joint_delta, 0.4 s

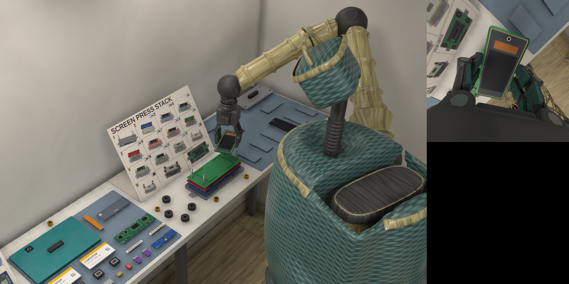R joints 123 30 57 120 110 65 127, 597 -33 153, 0 -1 -100, -76 -65 1, 67. Torso joints 644. Base. Camera -717 854 1306, 68 -43 -59, -52 -85 1

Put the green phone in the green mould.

R502420492490517447751488 B500500500
